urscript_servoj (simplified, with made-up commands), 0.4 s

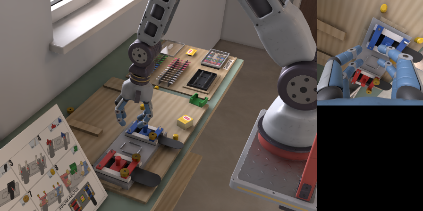R joints -2 36 127 -1 9 157, 720 16 104, 13 0 -99, -89 -43 -12, 33, tips 18 -25 146, 18 25 147, -18 25 146, -18 -25 147. Torso joints 462. Camera 245 1003 899, 30 -77 -56, -91 -40 6
servoj([-0.0364, 0.6316, 2.2131, -0.0123, 0.1654, 2.7401])
rq_move(188)
set_thumb([0.018, -0.025, 0.146])
set_index([0.018, 0.025, 0.147])
set_middle([-0.018, 0.025, 0.146])
set_ring([-0.018, -0.025, 0.147])
set_torso([0.462])

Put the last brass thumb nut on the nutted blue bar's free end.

servoj([0.0124, 0.7282, 2.0038, -0.0461, 0.0786, 2.2973])
set_middle([-0.018, 0.025, 0.147])
